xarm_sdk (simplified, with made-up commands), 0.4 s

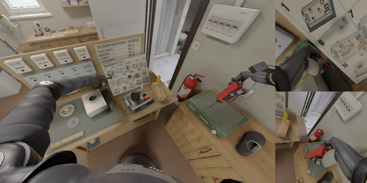R 469 -400 389, 0 0 -100, 99 -15 0, 35, tips 27 22 124, 20 73 126, 3 71 125, -13 63 121, -28 67 109. L 684 413 65, 0 0 -100, -90 -44 0, 14, tips 15 -26 125, 15 -67 125, 6 -43 74, -10 -40 66, -21 -39 60. Base. Head 8 50. Camera 127 10 717, 64 9 -77, 14 -99 0
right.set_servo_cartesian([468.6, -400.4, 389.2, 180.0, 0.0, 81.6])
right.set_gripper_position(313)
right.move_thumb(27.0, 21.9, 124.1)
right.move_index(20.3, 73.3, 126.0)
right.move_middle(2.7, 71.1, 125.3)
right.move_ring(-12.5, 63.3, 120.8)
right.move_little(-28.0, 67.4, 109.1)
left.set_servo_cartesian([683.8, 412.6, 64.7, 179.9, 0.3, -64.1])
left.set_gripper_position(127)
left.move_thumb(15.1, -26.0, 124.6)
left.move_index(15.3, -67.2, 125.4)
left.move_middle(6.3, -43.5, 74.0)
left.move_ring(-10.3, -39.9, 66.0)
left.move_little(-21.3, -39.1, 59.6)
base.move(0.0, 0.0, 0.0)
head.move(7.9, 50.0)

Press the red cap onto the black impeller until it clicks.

right.set_servo_cartesian([468.4, -400.2, 390.3, 179.9, -0.1, 81.6])
right.set_gripper_position(177)
right.move_thumb(24.8, 37.8, 120.7)
right.move_index(20.5, 61.3, 123.8)
right.move_middle(3.0, 67.6, 124.2)
right.move_ring(-12.3, 62.2, 120.5)
right.move_little(-28.0, 67.3, 109.1)
left.set_servo_cartesian([683.9, 413.1, 38.2, 179.9, 0.3, -64.1])
left.set_gripper_position(126)
left.move_thumb(14.9, -26.1, 123.9)
left.move_index(15.0, -67.5, 125.6)
left.move_middle(6.2, -43.7, 73.7)
left.move_ring(-10.4, -40.0, 66.0)
left.move_little(-21.1, -39.1, 59.6)
